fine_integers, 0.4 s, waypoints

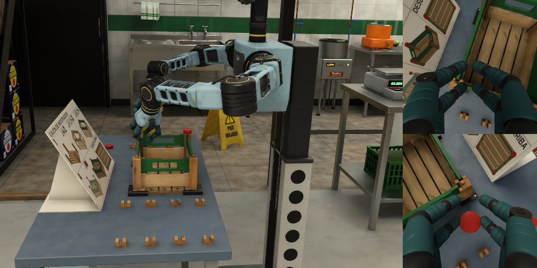R 466 -161 175, 27 46 -85, 86 -50 0, 25, tips 19 -20 131, 19 21 131, -19 22 132, -19 -22 131. L 459 150 200, 16 -52 -84, -95 -30 0, 6, tips 19 11 131, 19 -11 131, -19 -11 131, -19 11 131. Base. Camera 427 1590 665, -11 -95 -30, -99 11 2
46554,-16055,17460,-24092,-13866,-6911,2489,1853,-2031,13091,1857,2077,13135,-1857,2223,13160,-1857,-2196,13145,45892,15000,19957,21984,-16100,6538,567,1888,1061,13131,1857,-1127,13104,-1857,-1141,13099,-1857,1064,13112,0,0,0

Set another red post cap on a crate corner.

46522,-16027,17455,-24123,-13828,-6884,2518,1853,-2030,13105,1857,2108,13142,-1857,171,12458,-1857,-194,12439,45856,15003,19916,21980,-16101,6540,557,1887,1148,13056,1857,-1117,13107,-1857,-1098,13135,-1857,1113,13133,1087,5,0
